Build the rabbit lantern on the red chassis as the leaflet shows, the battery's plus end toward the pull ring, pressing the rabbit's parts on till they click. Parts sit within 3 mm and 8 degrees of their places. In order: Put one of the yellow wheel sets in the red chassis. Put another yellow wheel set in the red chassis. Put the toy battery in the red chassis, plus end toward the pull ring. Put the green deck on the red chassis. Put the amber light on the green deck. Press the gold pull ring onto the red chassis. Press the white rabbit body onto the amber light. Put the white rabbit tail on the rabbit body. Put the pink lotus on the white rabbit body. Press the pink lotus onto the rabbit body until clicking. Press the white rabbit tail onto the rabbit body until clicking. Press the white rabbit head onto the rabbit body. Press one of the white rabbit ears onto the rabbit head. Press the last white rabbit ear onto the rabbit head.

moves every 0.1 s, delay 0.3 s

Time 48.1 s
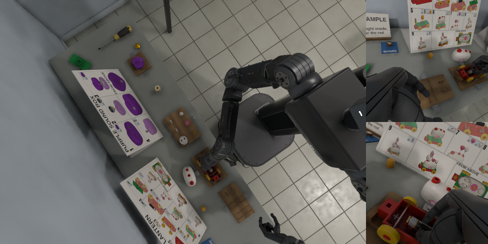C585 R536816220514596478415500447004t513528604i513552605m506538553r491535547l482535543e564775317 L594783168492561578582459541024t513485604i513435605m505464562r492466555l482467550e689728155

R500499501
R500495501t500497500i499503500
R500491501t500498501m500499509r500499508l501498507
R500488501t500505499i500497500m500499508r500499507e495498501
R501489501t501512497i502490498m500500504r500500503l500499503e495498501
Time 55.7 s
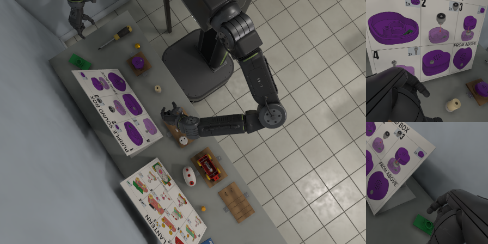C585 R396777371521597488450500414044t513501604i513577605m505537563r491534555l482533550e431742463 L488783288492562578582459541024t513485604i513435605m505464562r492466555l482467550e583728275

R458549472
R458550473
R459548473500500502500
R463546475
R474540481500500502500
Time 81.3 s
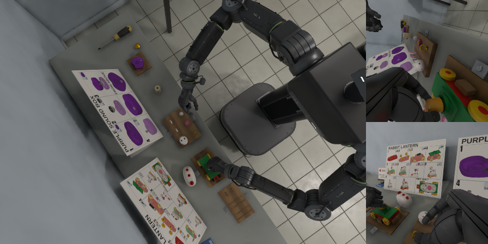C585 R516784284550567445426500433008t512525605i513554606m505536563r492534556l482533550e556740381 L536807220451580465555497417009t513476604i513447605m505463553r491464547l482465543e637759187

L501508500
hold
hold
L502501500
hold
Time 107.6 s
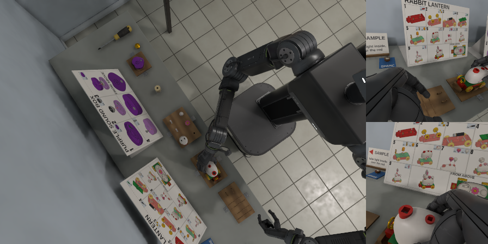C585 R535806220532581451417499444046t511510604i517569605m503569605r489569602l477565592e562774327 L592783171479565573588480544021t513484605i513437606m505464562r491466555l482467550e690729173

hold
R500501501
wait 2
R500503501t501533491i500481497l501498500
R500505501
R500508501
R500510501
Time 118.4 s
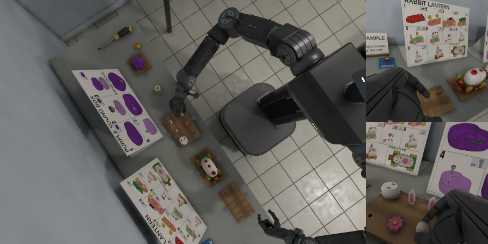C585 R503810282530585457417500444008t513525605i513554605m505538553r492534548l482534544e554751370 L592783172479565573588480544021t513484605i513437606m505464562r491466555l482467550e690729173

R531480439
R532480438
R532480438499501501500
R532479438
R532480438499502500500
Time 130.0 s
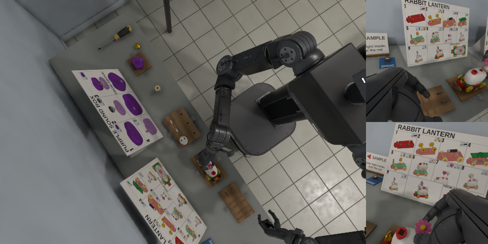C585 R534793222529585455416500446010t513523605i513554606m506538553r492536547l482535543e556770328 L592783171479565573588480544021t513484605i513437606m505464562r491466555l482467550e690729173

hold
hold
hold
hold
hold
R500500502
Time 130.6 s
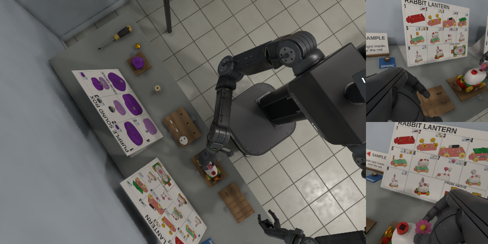C585 R534795222528585455416499446010t513523605i513554606m506538553r492536547l482535543e556770328 L592783171479565573588480544021t513484605i513437606m505464562r491466555l482467550e690729173

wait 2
R499500501503501500500
R499500501504501500500
R499503501504500500500
R500505501e496498498
R500507501
R500507501
hold
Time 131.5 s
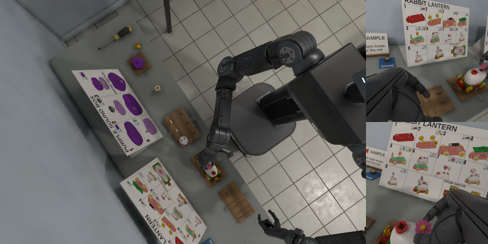C585 R534795222528586458416502446010t513523605i513554606m506538553r492536547l482535543e556770327 L592783171479565573588480544021t513484605i513437606m505464562r491466555l482467550e690729173

hold
hold
hold
Rt500507498i501493498
Rt500502499i500497499
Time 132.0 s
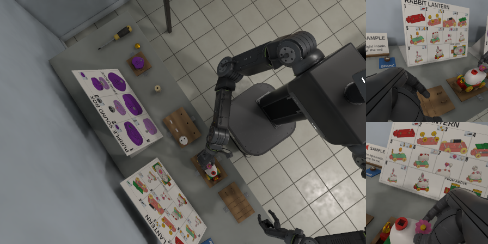C585 R534798222528587459416502446010t513523605i513554606m506538553r492536547l482535543e556770327 L592783171479565573588480544021t513484605i513437606m505464562r491466555l482467550e690729173

Rt500499500i500501500
Rt500499500i500501500
Rt500498500i500502500
Rt500498500i500502500
Rt500495500i500506500m500500501r500499501l500500501
R501500501t500494500i500508500m500499505r500498503l501498502
Ri500506500m500500505r500498505l500498505
Rm500500505l500499503
Rt500499500m500500505l500500502
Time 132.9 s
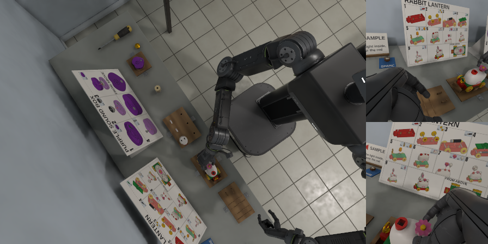C585 R534798222528587459416502446019t513517605i513561606m506537554r492535548l482534544e556770327 L592783171479565573588480544021t513484605i513437606m505464562r491466555l482467550e690729173

Rr500500502l500500501
hold
Rr500500502l500500501
R500498502r500500502l501500501
R499493503m500500501l501500501
R498487504l500500501
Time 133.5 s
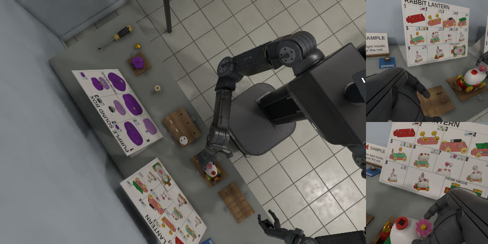C585 R534798222528587459416502446023t513515605i513564606m506537562r492534553l482533548e556770327 L592783171479565573588480544021t513484605i513437606m505464562r491466555l482467550e690729173

R497484505r500500501l500500502
R498484505
R499489504
hold
hold
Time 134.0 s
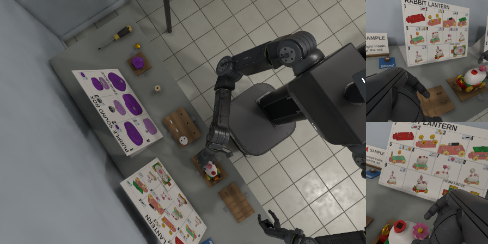C585 R533794223528587459416502446023t513515605i513564606m506537563r492534555l482533550e554769327 L592783171479565573588480544021t513484605i513437606m505464562r491466555l482467550e690729173

R500498501
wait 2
Li500499500m500500501
Lt500506501i501492501m499499510
Lt500515501i503483501m499491527
Lt500522499i506478499m499467539
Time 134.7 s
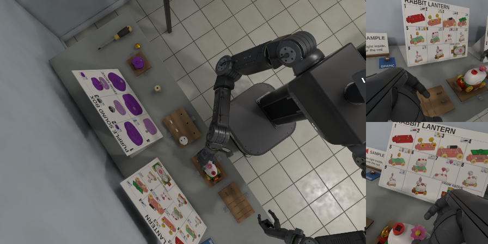C585 R533792223528587459416502446023t513515605i513564606m506537563r492534556l482533550e554769327 L592783171479565573588480544021t513484605i513437606m505464562r491466555l482467550e690729173

Lt500521498i505483498m500448532
Li504490498m501460516
Lm501476503
Lm501491499
hold
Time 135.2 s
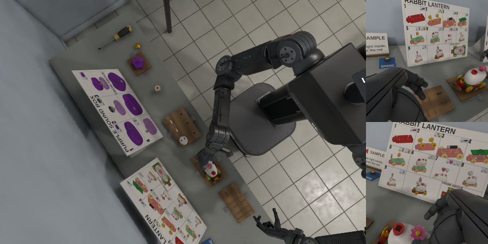C585 R533792223528587459416502446023t513515605i513564606m506537563r492534556l482533550e554769327 L592783171479565573588480544080t513508604i519412605m504419606r491466555l482467550e690729173

R501500501501500501500t500505500i500494500
R502500499502499503500
R503500498503498504500t500505500i500494500
R503499497504498504500t500505500i500494500
R503499498503498504500t500504500i500494500
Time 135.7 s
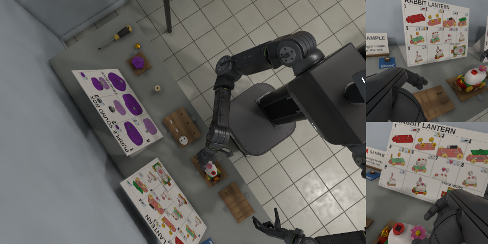C585 R533792223527587460416501446018t513518605i513560606m506537563r492534556l482533550e554769327 L592783171479565573588480544081t513511603i519411604m505410605r491466555l482467550e690729173

Rt500505500i500493500
Rt500505500i501493500
Rt500505500
R500502501t500505500
R500507501500499500500t500505500
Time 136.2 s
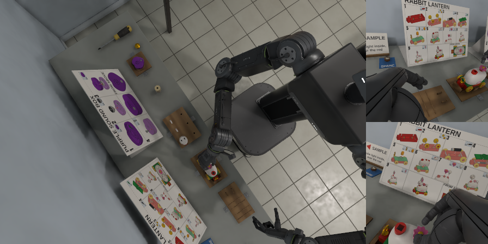C585 R534792222524590463417500444007t513524605i513551606m506537563r492534556l482533550e553769325 L592783171479565573588480544081t513511603i519411604m505410605r491466555l482467550e690729173

R500510501500498500500t500504498i500495498m500500499r500500499l500500499
R500511501500496500500t500502500i500500499m499500500r499500500
R500509501500495500500i500501500
R500510501500494500500t499500501
R500511501500495500500
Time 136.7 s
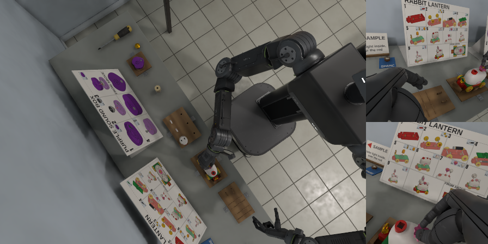C585 R534794222525590464418499442000t513531604i514545605m505537562r492534555l482533550e554769325 L592783171479565573588480544081t513511603i519411604m505410605r491466555l482467550e690729173

Rt498504498i500497499m500500499r501500499
Rt498507497i500495498m501500497r501500497l501500498
Rt498506498
R500510501t498507498m500500497
Rm500500497r500500498l500500498
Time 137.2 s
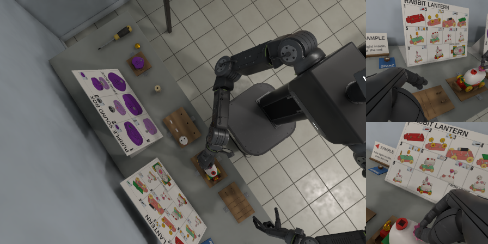C585 R534795222527590465422499438000t515531604i514545604m505537561r492534554l482533549e552768326 L593783172479565573588480544081t513511603i519411604m505410605r491466555l482467550e689729173

R501508501
R501502501501503500500
R500495502501506499500m500500497r500500498l500501498
R497491506501507499500
R494489512500506500500
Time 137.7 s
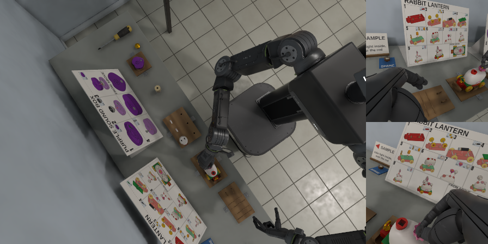C585 R534795222527590465422499438000t516534603i514543604m505537557r492533551l482533546e552768326 L593783172479565573588480544081t513511603i519411604m505410605r491466555l482467550e689729173

R492491517t498497501i499504501m500500503r500500503l500499503
R491496518l500499503
R493503513500501500500
R496508507m500500502r500500502l500500501
R498511504500499500500m500500502l500500501
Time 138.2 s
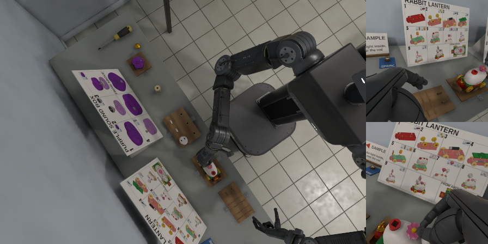C585 R531792226524590464417500444000t513533604i514546605m505537557r492533552l482533547e553768329 L592783171479565573588480544081t513511603i519411604m505410605r491466555l482467550e690729173

R500510502500498500500r500500502l500500501
R500509502500497500500m500500502l500500501
R500509502500497500500m500500503l501500502
R500511501500497500500t500505499i501496499m500500501r499501500l501500500e497497501
R500512501500497500500t499507498i501493498m500500497r500500498l500500498
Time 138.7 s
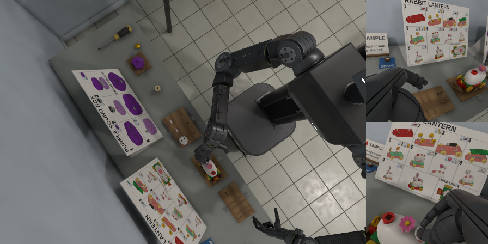C585 R530795227525590464418500442000t513532604i513548605m505537560r492533555l482533549e553768331 L592783171479565573588480544081t513511603i519411604m505410605r491466555l482467550e690729173

R500511501501497500500m500500497l500500498
Rt499507498m500500497r500500498l500500498
Rm500500497r500500498l501501498
hold
Rm500500497r500500498l500500498
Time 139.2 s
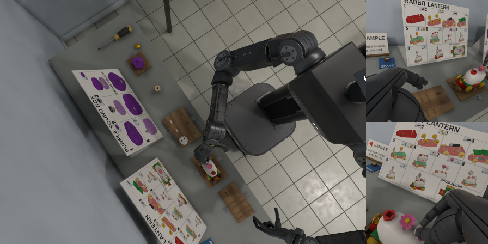C585 R530796228526590464421499439000t515532604i514549605m506537559r492533553l482533548e551766332 L593783172479565573588480544081t513511603i519411604m505410605r491466555l482467550e689729173

hold
R501505501t499504499i500497499m500500499l500500499 L494500505t500489501i500505501m500506500
R501495502t499500500i500499500m500500501r500500501l500500501 L485499513498500499500t500484501i500511501m500512500
R498486508500500499500t500499500i500501500 L473499524497499500500i500513500m500513500
R493479518499500498500t500497500i500502500 L461498535495499500500t500494500i501510499m500511500
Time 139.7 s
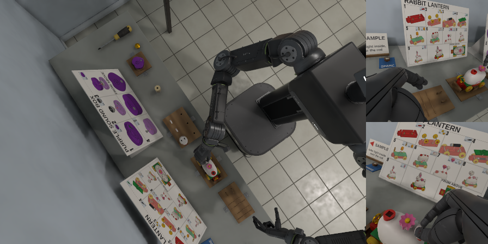C585 R530796228526590464421499439000t516532604i514548605m506537555r492533551l482533545e551766332 L592783172479565573588480544081t513509604i519412605m505412605r491466555l482467550e689729173

R488478534497499497500t500496500i500503500m500500501 L453498545494498501500t500497500i501504500m500505500
R482484550495499496500t499496500m500499503r500500502l500500501 L448497550492498501500t500496500i500501500
R477490560493498495500t498497500m500499504l501499502 L446497552492498501500t500499500i500501500m500502500
R475493566493498494500i499501500m500500504r500500503 L444497552492498501500
R473494568493498494500l500500501 L444497552492497501500i500501500m500501500
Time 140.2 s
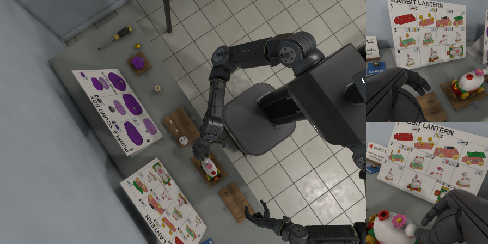C585 R527790236529588463421500439003t515528604i514551605m506537557r492533552l482533546e549763341 L577784185478570568587482546056t513494604i520426605m505426605r491466555l482467550e681737173

R473494568493498494500t499500500m500500502l500500501 L444498551492497501500
R473494568493498494500l500500501 L445498551492497501500
R474494568494499495500l500500501 L445499551492497501500
R473494568494499495500l500500501 L445502551492497501500
R473495568494499494500 L446506550492497501500
